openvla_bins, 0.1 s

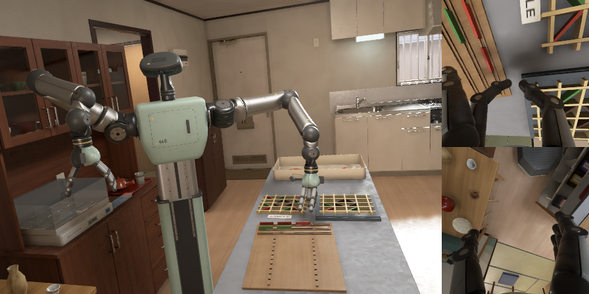R -435 140 1189, 11 97 20, 97 -15 20, 126, tips 0 -75 145, 23 74 147, 0 74 147, -23 74 147. L 403 256 1562, 5 99 11, 50 -13 86, 11, tips 0 15 145, 23 -99 133, 0 -14 146, -23 -97 134. Base. Camera 687, -11 -97 -20

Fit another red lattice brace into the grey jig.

128 128 128 128 128 128 255 128 128 128 128 128 128 128 128 128 128 128 128 117 132 119 126 114 125 23 128 128 128 128 127 127 128 128 128 128 127 127 128 128 128
